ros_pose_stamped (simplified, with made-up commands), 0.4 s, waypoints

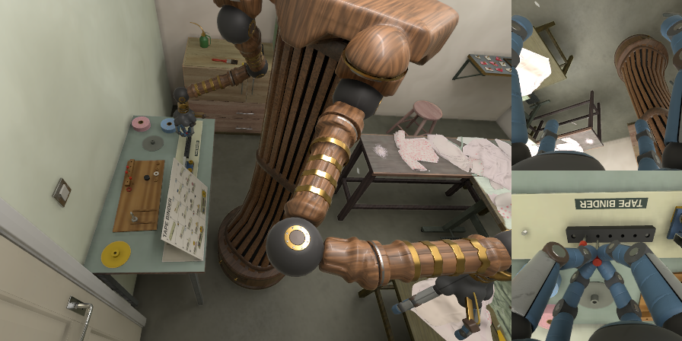R 115 -597 115, 0 -1 -100, 100 3 -1, 7, tips 0 -13 178, 14 0 178, 0 14 178, -13 -1 179. L 219 690 601, 0 0 -100, 94 -34 0, 195, tips 0 110 179, 110 0 179, 0 -110 179, -110 0 179. Base. Camera 734 451 1339, -48 -38 -79, -71 70 10
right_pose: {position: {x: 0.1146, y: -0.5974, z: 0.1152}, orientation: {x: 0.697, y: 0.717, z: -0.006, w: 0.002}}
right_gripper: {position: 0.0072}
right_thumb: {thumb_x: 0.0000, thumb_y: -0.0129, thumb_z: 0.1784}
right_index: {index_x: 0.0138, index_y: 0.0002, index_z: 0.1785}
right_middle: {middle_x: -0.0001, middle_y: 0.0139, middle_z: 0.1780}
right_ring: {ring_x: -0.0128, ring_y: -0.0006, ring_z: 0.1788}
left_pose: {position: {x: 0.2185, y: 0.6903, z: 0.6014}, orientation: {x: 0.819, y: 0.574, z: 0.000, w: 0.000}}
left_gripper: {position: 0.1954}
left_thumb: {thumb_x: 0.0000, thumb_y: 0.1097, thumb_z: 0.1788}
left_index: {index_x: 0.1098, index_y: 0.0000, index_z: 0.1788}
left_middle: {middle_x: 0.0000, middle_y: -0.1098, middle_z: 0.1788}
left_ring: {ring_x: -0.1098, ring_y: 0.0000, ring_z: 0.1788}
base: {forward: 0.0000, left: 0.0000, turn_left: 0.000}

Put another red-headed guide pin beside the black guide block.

right_pose: {position: {x: 0.1145, y: -0.5973, z: 0.1054}, orientation: {x: 0.697, y: 0.717, z: -0.006, w: 0.003}}
right_gripper: {position: 0.0000}
right_thumb: {thumb_x: 0.0000, thumb_y: -0.0012, thumb_z: 0.1716}
right_index: {index_x: -0.0033, index_y: -0.0018, index_z: 0.1675}
right_middle: {middle_x: 0.0006, middle_y: -0.0011, middle_z: 0.1690}
right_ring: {ring_x: 0.0058, ring_y: 0.0005, ring_z: 0.1678}
left_pose: {position: {x: 0.2184, y: 0.6902, z: 0.6014}, orientation: {x: 0.819, y: 0.574, z: 0.000, w: 0.000}}
base: {forward: 0.0000, left: -0.0001, turn_left: 0.000}
